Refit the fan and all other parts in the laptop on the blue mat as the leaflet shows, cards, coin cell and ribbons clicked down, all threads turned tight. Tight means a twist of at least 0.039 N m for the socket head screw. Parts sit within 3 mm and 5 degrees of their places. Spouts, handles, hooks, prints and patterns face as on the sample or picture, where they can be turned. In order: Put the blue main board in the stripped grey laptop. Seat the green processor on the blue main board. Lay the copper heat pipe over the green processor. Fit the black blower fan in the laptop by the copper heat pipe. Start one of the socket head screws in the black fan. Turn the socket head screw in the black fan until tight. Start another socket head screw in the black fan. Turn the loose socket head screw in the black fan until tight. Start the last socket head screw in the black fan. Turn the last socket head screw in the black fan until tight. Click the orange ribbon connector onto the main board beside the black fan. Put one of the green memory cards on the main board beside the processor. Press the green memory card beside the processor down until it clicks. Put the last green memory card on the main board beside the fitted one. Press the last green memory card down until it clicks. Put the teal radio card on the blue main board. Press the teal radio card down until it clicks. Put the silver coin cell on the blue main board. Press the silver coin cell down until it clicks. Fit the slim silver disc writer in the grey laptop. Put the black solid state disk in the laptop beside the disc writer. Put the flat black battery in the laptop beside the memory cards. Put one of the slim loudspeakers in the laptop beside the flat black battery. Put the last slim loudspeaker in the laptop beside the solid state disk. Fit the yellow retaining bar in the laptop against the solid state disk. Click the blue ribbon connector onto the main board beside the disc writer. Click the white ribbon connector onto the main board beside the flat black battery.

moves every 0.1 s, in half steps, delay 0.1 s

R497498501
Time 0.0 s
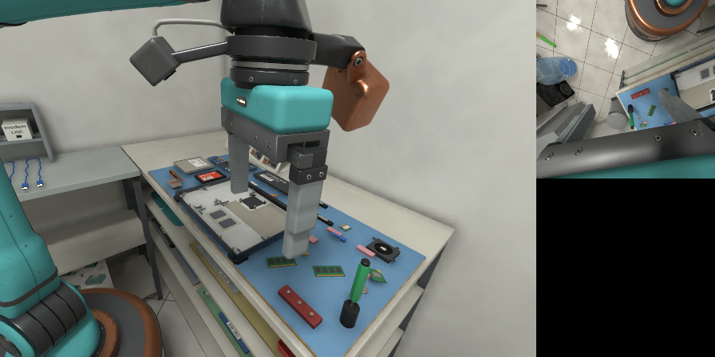C526 R499535303500600500451500587110

E510497
E535488
E568477
E594469
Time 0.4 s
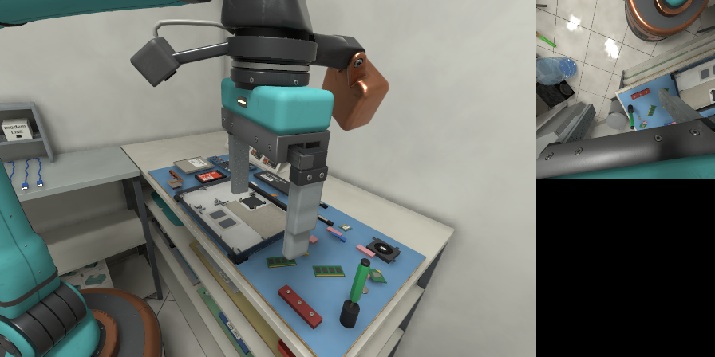C526 R499535303500600500451500587110

E602466
R497496501 E589471
E558481
hold
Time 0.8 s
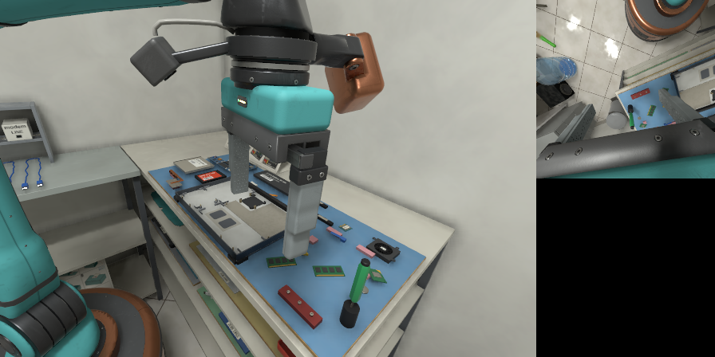C526 R499535303500600500451500587110

hold
hold
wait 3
E498501
E484515
